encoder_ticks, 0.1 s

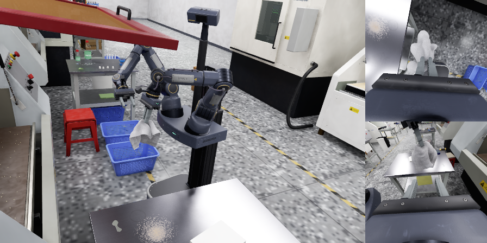R joints 7 27 15 107 61 47 -121, 472 7 1091, 16 93 -34, 99 -17 0, 46. L joints 43 26 69 90 -50 77 30, 499 249 1111, 26 0 -97, 1 -100 0, 8. Torso joints 523. Camera 1095 1296 1686, -56 -71 -43, -81 58 9
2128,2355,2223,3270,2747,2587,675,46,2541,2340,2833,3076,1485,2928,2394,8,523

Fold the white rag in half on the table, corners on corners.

2128,2355,2223,3270,2747,2587,675,46,2542,2341,2834,3075,1486,2928,2390,5,523
